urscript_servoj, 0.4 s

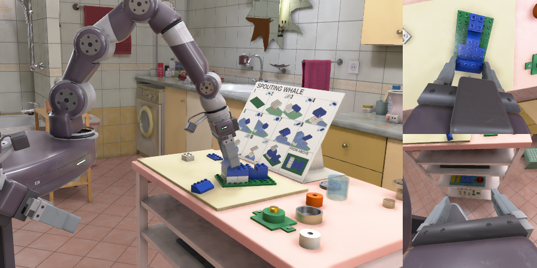R joints 56 23 16 143 66 54 -5, 273 -213 93, 42 70 -58, 87 -49 5, 94. L joints 15 24 14 107 -12 16 22, 483 316 78, 29 14 -95, 45 -89 1, 62. Torso joints 671. Base. Camera 692 -800 391, -25 94 -21, 96 26 2
servoj([0.9802, 0.3942, 0.2842, 2.4891, 1.1511, 0.9424, -0.0848]) # right
rq_move(0) # right
servoj([0.2642, 0.4260, 0.2443, 1.8733, -0.2038, 0.2833, 0.3868]) # left
rq_move(86) # left
set_torso([0.671])
set_base([0.000, 0.000, 0.0000])

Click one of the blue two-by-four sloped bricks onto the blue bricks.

servoj([0.9705, 0.3898, 0.2801, 2.4902, 1.1550, 0.9438, -0.0750]) # right
servoj([0.2648, 0.4675, 0.2598, 1.8514, -0.2162, 0.2552, 0.4009]) # left
rq_move(111) # left
set_torso([0.670])
set_base([0.000, 0.000, -0.0002])
